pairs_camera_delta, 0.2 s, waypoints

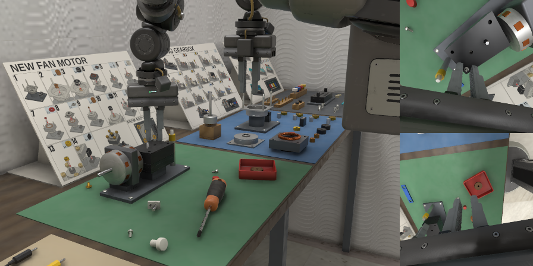R 115 -106 949, 1 96 27, 92 10 -39, 18. L -106 6 939, 1 96 26, -99 5 -15, 14. Base. Camera 345, -1 -96 -26

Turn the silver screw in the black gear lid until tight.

R: position x=+0 y=+0 z=+0 | L: position x=+0 y=+0 z=+0 rotation rx=-0.2 ry=-29.7 rz=-8.1 | base forward=+0 left=+0 turn_left=+0.0
